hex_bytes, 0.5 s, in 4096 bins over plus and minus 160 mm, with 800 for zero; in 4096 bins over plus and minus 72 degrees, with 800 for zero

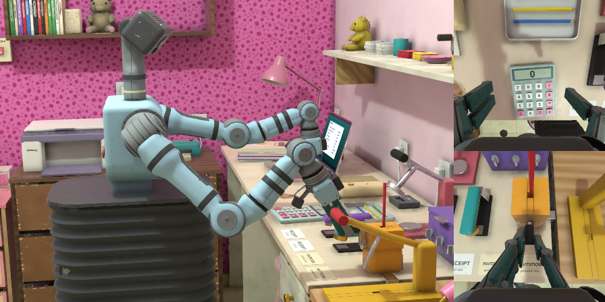R 288 540 1709, 49 87 8, 13 2 -99, 17. L 273 543 2224, 10 99 1, 12 0 -99, 120. Camera 657, 0 19 98, 100 2 0

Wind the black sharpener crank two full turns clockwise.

7F87DF7F38208017FFFEE803807800800800800000
